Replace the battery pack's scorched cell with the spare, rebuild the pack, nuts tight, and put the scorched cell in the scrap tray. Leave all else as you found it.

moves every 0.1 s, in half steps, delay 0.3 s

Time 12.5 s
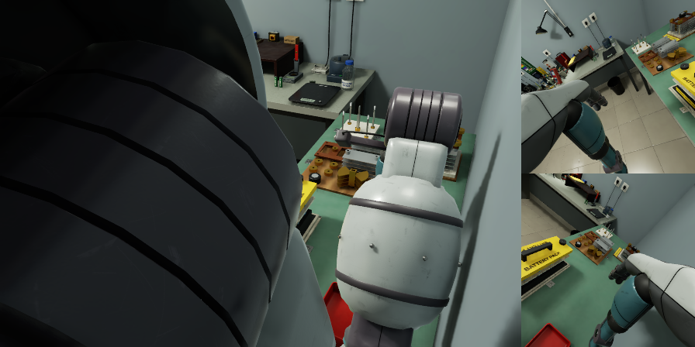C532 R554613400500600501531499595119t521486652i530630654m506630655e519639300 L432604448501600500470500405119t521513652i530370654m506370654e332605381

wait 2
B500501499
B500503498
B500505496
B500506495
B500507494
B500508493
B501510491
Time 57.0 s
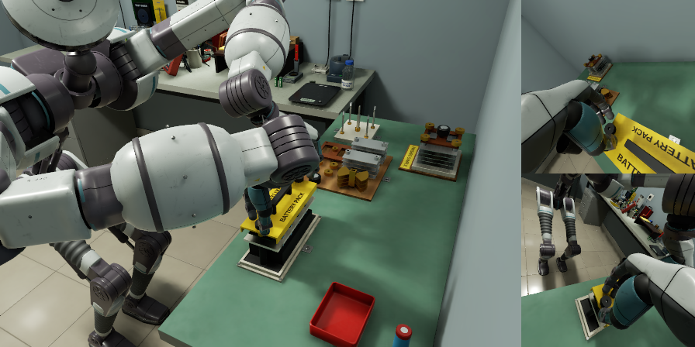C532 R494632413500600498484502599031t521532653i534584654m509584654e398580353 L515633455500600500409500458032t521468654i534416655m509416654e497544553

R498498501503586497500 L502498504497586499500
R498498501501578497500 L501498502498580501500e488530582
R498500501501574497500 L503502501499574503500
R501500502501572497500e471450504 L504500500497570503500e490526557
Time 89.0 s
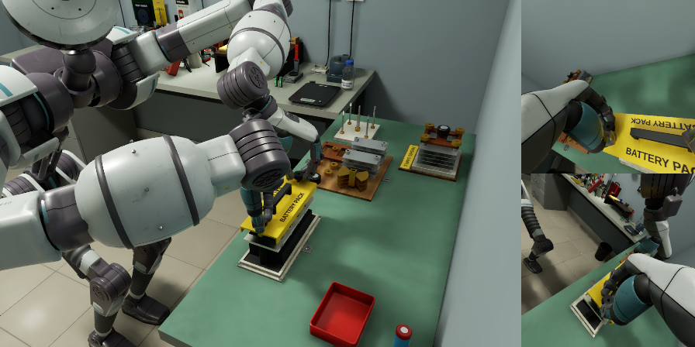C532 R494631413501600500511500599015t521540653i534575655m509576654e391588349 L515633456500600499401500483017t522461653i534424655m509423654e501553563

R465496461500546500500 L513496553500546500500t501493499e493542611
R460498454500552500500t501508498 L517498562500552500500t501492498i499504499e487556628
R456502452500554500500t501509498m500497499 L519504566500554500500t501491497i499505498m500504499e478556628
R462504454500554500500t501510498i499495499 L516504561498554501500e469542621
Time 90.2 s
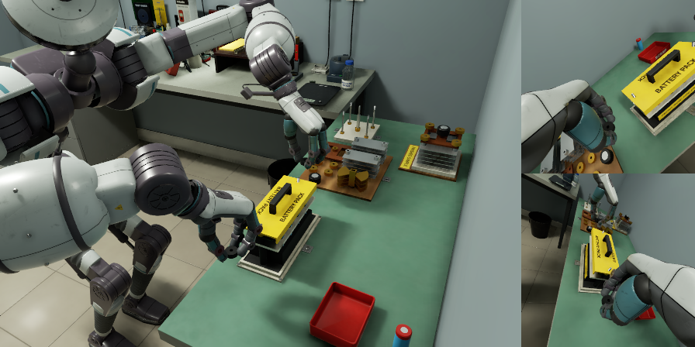C532 R479638396500600499583500555015t521540653i534575654m509576654e353586339 L521639478501600500424501565017t522461653i533424655m508423654e492573611

R500554500499528498500 L501554497498528501500
R500538500499516498500 L502538499498516501500
R500526500 L499524498
R500522500500502500500t501506498i499496498m500498499 L498522501
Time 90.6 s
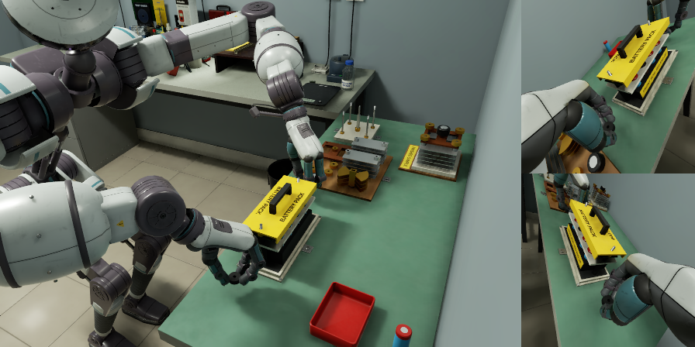C532 R479655396500600500597500524015t521540653i534575654m509576654e351589339 L521657478501600500450500587017t522461653i533424655m508423655e491580613

R500514500
Ri499496499
hold
hold
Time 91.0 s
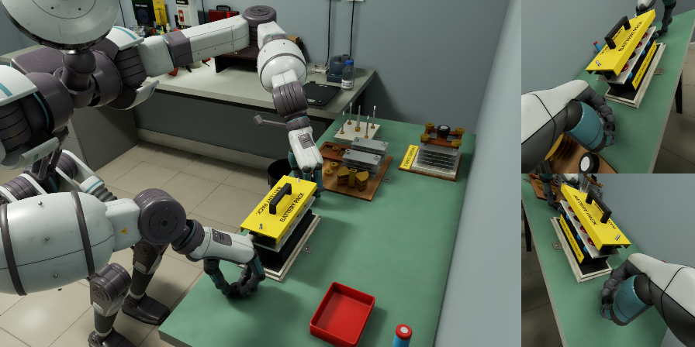C532 R479661396501600500599499517015t521540653i534575654m509576654e352592339 L521663478500600499456501590017t522461653i533424655m508423655e492583613

Rt501504499i499497499m500498500 Lt500493498i500504499m500503499
Rt500501500i500499500m500499500 Lt500498500i500501500m500501500
Rt500499500i500501500m500501500 Lt500501500i500499500m500499500
hold
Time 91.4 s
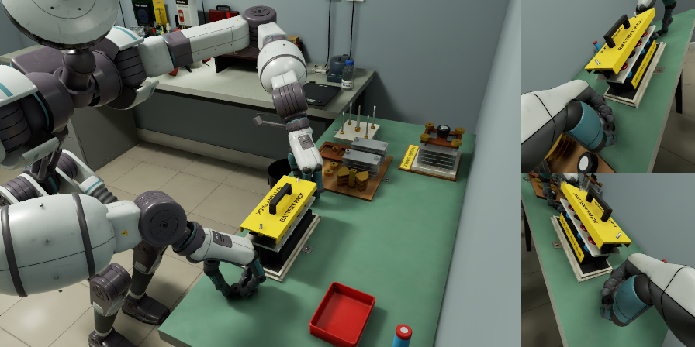C532 R479662396501600500599499517016t521540653i534575655m509577654e352592339 L521664478500600499456501590017t522461653i533424655m508423655e492584613

Rt500499500i500501500m500501500 Lt500501500i500499500m500499500
Rt500499500i500502500m500501500 Lt500502500i500499500m500499500
Rt500496500i500504500m500504500 Lt500504500i499496500m500497500
Rt500492500i500508500m500507500 Lt500508500i499492499m500493499
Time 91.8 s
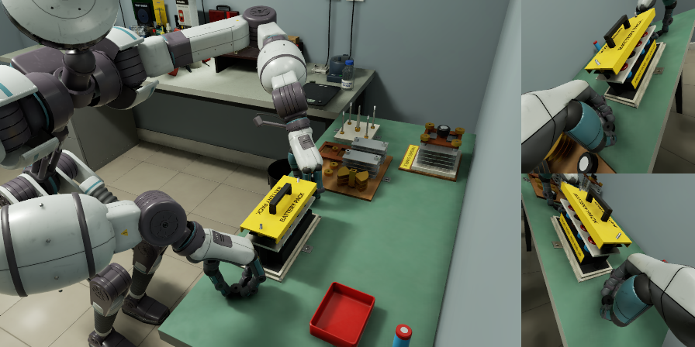C532 R479662396501600500599499517018t521539653i534576655m509578654e352592339 L521663478500600499456501590019t522462653i534422655m509422655e492584613

Rt501491501i500509500 Lt500508500i500492499m500495499
Rt501492501i500508500m500503500 Lt500508500i501495500m500497500
R499496498 L500498500i501500500
R500476500i500499500 L500480500
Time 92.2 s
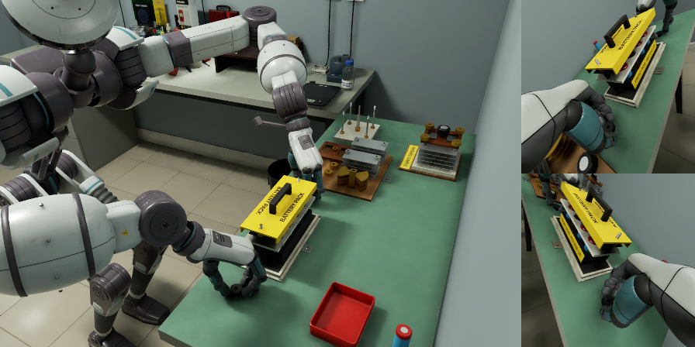C532 R479662396501600500599499517024t521536653i534580654m509582654e352592339 L521664478500600499456501590026t522465653i533419655m509419655e492584613

R500452500t500503500i500498500m500498500 L502460499500498500500t500500501i500502500e497478503
R500428500t500506500i500496500m500496500e496468502 L505446502500492500500t500497500
R500414500t500506500i500496500 L506442504501486502500t500496500e493474503
R503394501i500496500 L513428505500476500500
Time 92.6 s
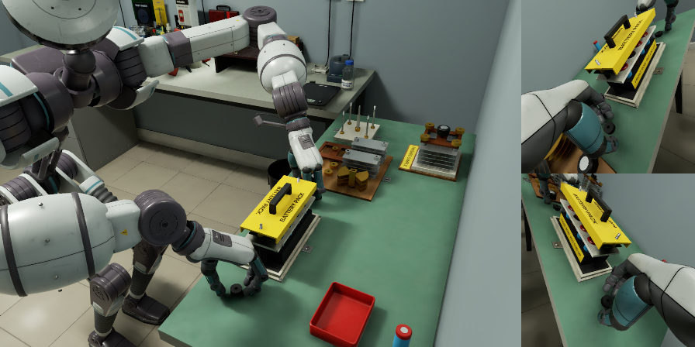C532 R479661395501600500599499517037t522529654i534587654m509585654e351592339 L521663478500600499456501590036t521472653i534415654m509415655e492583613

R500394504t500503499i500499500 L515426509502468499500
R509386511t500507498i500497499m500496499e513458505 L521412508502464499500e497484499
R517396523500504500500t500501500i499500500m501500500e529454507 L519412507500466500500e495462494
R526422539500516500500t500498500i500499500m500501500e546456510 L519416507500468500500e494452492
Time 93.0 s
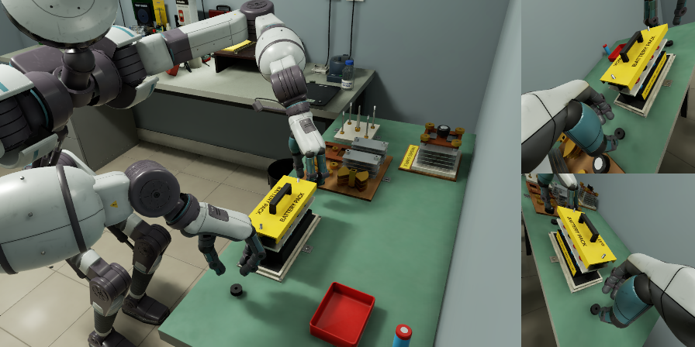C532 R479644396501600500599499517027t522534654i534582654m509581654e350585339 L522651479500600499447501585033t522469653i534416655m509416655e490578614

R534450552500528500500e564460515 L516422506500470500500e496452486
R543480566500536500500e583464520 L511442506500476500500
R551494576500538500500e600464528 L511462504502484499500
R556502582500540500500e612466535 L505482502502492499500
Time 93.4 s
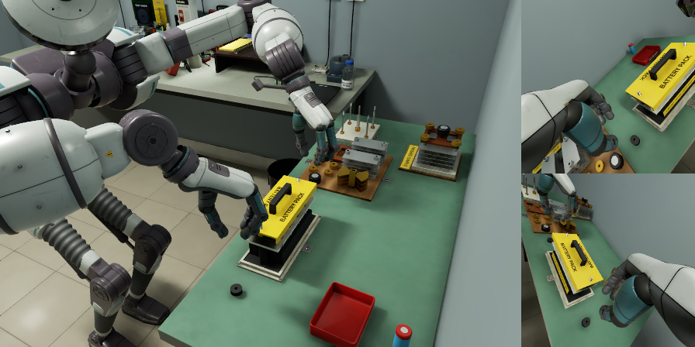C532 R482623400501600500599499513023t522537653i533581654m509580654e355577340 L527633480500600499429501570032t522469653i534416655m509416655e489571614

R559504583498540501500e621466545
R557502584497540499500e623464554
R554504581499538498500e613468557
R542506564499534498500 L501500502
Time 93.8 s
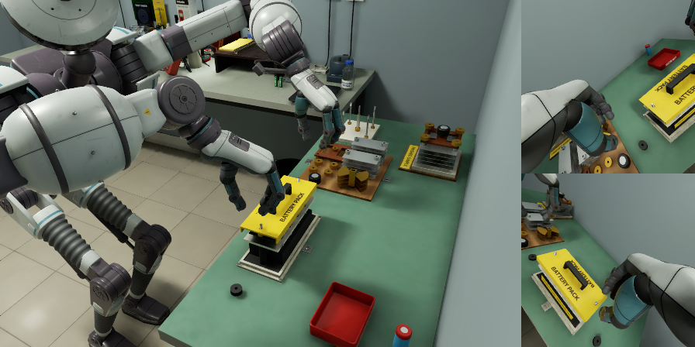C532 R491621414501600500599499486025t522535653i534581654m509581654e374570345 L528624481500600500420500560032t522469653i534416655m509416655e489566612

R530510543500528500500
R519522529
R513536518
R506542508 L499500498
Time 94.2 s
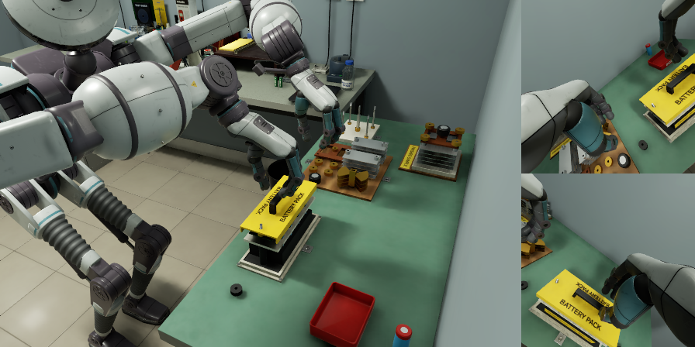C532 R502621430501600500592499461025t522535653i534581654m509581654e397564356 L528624481500600500420500560032t522469653i534416655m509416655e489566612

R502538504499500498500e506514499
R500522500
hold
R500500500
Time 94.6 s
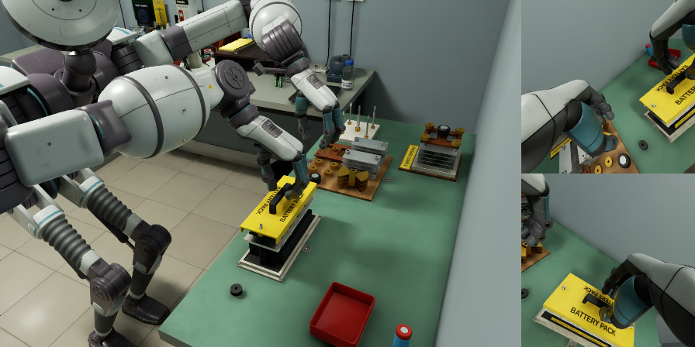C532 R505627434501600500589500455025t522535653i534581654m509581654e404566359 L529624481500600500420500560032t522469653i534416655m509416655e489566612

Rt500501500i500499500m500499500
Rt500504500i500496500m500496500
hold
Ri500496500m500496500
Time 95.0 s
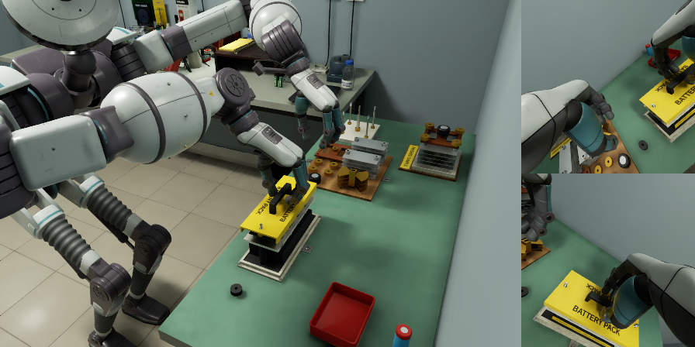C532 R505630434501600500589499455025t522535653i534581654m509581654e404567359 L528624481500600500420500560032t522469653i534416655m509416655e489566612

Rt500503500i500496500m500496500
Ri500496500m500496500
Rt500503500i500496500m500495500
Rt499503500i500496500m500495500
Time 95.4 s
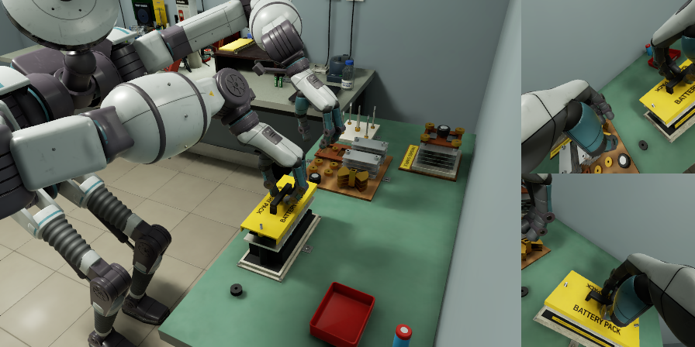C532 R505630434501600500589499455017t522539653i534576654m509577654e404567359 L528624481500600500420500560032t522469653i534416655m509416655e489566612

Rt499498500i500496500m500495500
Rt500502500i499500500m500499500
Rt501508498i499499499m500499498
Rt501514496i499497498m500498497
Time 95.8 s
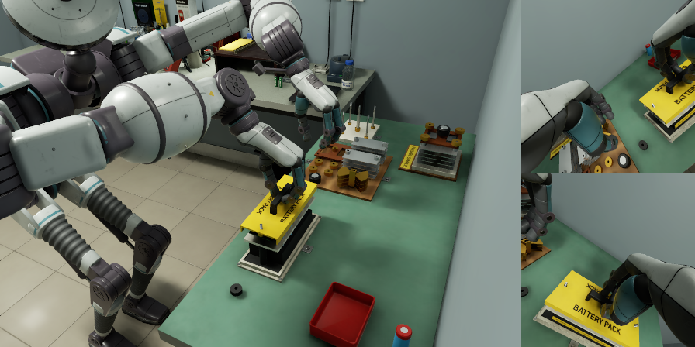C532 R505630434501600500589499455011t522540653i534572655m509572655e404567359 L528624481500600500420500560032t522469653i534416655m509416655e489566612

Rt501513496m500495497
Ri499494499m500494498
Ri499494498
hold
